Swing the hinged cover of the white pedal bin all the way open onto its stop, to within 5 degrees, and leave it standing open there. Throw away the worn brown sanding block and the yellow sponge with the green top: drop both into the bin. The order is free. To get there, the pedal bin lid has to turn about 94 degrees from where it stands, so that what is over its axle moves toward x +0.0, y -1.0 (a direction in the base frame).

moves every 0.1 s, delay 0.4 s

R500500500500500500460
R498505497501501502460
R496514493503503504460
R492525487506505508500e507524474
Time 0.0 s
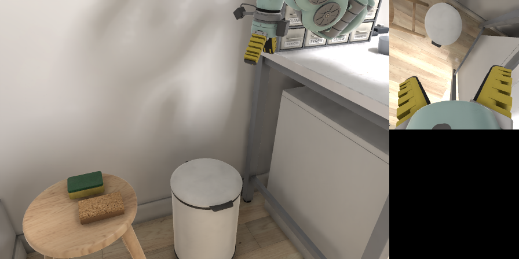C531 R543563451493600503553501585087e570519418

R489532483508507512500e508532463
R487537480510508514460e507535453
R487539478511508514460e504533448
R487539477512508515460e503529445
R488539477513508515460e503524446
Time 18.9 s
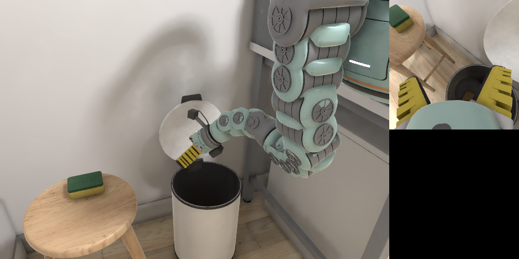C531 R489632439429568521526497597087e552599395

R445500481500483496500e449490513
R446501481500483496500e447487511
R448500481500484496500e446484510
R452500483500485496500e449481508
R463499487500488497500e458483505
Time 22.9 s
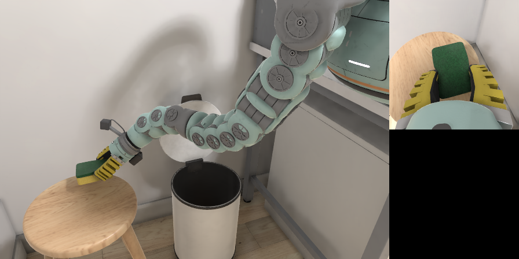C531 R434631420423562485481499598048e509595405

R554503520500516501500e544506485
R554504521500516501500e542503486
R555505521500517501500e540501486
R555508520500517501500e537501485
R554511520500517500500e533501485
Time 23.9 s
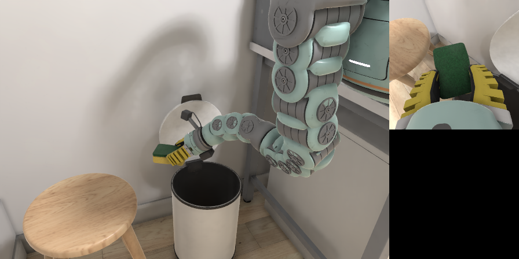C531 R487633440426561527534500594048e553600393

R524549508500510499500e489517499
R517541506500508499500e487514501
R511530503500506499500e489509503
R505516501e493504503
hold
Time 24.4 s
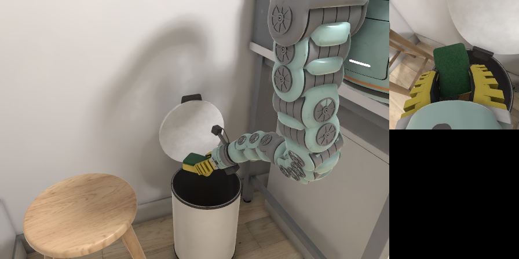C531 R508651448434561544555500583048e558605389

hold
hold
hold
R500500500500500500540
hold
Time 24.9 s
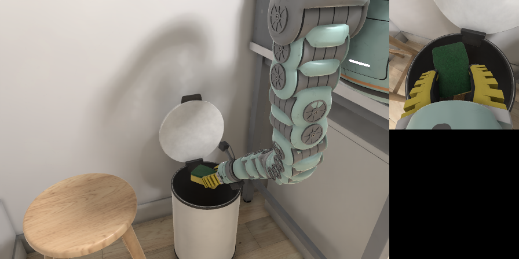C531 R513664450438561550562499578048e553609390

hold
hold
hold
hold
hold
hold
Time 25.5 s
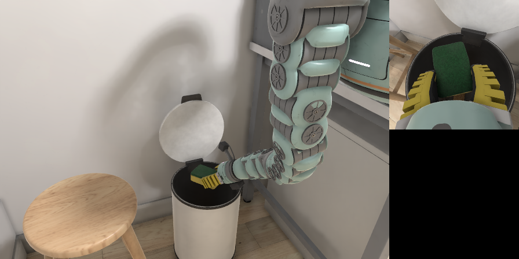C531 R513664450438561549562499578058e554609390

hold
hold
R501496500
R503485499
R506472497
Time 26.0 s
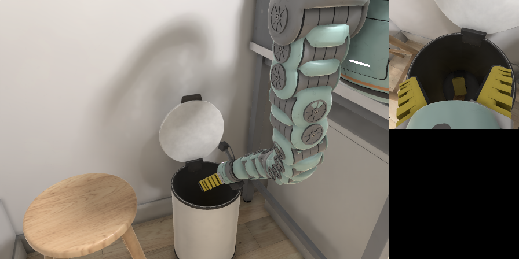C531 R513664450438561549562499578087e554609390

R508459495
R508451494
R506448494
R505453494
R503463495
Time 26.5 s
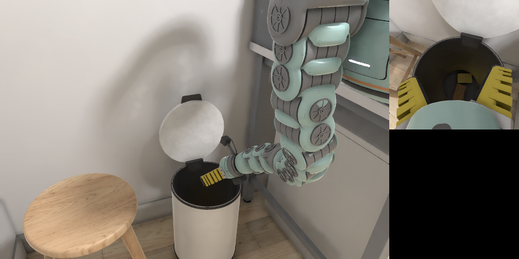C531 R515657449439562549562499578087e558607388

R503476497
R501488499
hold
hold
hold
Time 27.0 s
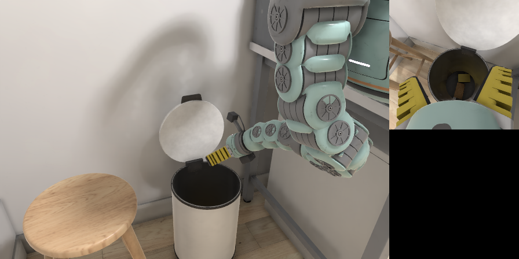C531 R519635445439562549562499578087e571594385

hold
hold
hold
hold
hold
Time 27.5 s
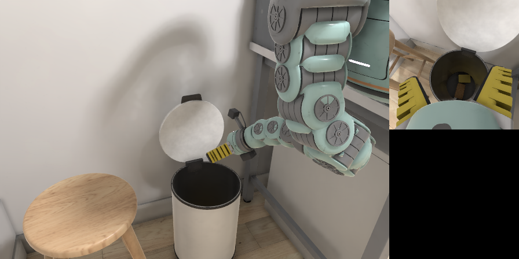C531 R519633445438561549562499578087e573593384

hold
hold
hold
hold
hold
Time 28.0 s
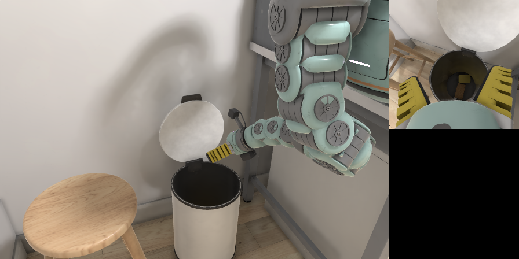C531 R519633445438561549562499578087e572593384

done
